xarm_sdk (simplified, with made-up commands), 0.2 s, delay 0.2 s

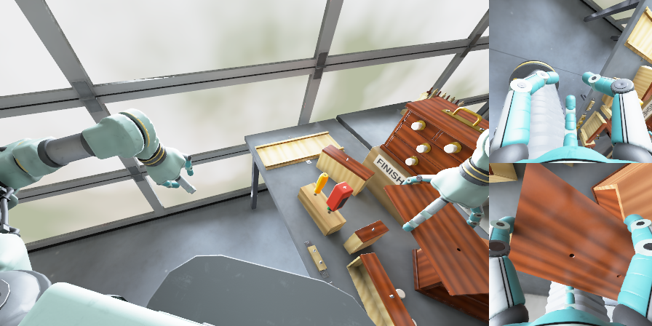R 466 -394 1041, 0 1 -100, -96 -27 0, 142, tips 0 -87 142, 79 43 141, -79 44 141. L 402 268 1051, 28 -14 -95, 95 -8 29, 43, tips 0 30 147, 26 -15 147, -26 -15 147. Base. Head 13 47. Camera 95 16 1512, 66 16 -73, 23 -97 0
right.set_servo_cartesian([465.7, -394.0, 1040.7, -179.7, 0.3, -74.3])
right.set_gripper_position(850)
right.move_thumb(0.0, -87.1, 141.6)
right.move_index(78.7, 43.2, 140.8)
right.move_middle(-78.9, 43.5, 140.8)
left.set_servo_cartesian([402.1, 267.8, 1051.3, 162.8, 6.4, 83.3])
left.set_gripper_position(259)
left.move_thumb(0.0, 29.6, 146.7)
left.move_index(25.7, -14.7, 146.5)
left.move_middle(-25.8, -14.7, 146.7)
base.move(0.0, 0.0, 0.0)
head.move(13.4, 47.0)

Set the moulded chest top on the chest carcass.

right.set_servo_cartesian([470.6, -392.8, 1039.6, -180.2, 0.2, -74.3])
right.move_thumb(1.0, -85.1, 142.7)
right.move_index(40.8, 36.2, 149.7)
right.move_middle(-42.9, 38.4, 149.8)
left.set_servo_cartesian([406.9, 269.4, 1049.0, 162.9, 6.5, 83.4])
left.set_gripper_position(258)
left.move_thumb(0.0, 29.3, 146.4)
left.move_index(25.9, -14.8, 146.5)
left.move_middle(-26.3, -15.2, 146.4)
base.move(-0.6, 0.4, -0.1)
